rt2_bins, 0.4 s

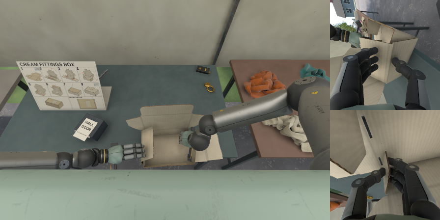R 381 -119 848, 36 5 -93, 8 99 8, 0, tips 0 -6 140, 23 12 148, 0 9 146, -23 6 144. L 292 122 899, 20 -88 -43, -3 44 -90, 31, tips 0 25 145, 23 -25 147, 0 -23 147, -23 -23 146. Base. Head 0 60. Camera 118 2 1613, 50 0 -87, 0 -100 0

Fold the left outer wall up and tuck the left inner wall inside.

0 128 128 128 128 128 128 254 128 128 128 128 128 128 128 128 128 128 128 128 128 123 127 167 131 127 195 128 128 128 128 128 128 128 128 128 128 128 128 128 128 128 128 128
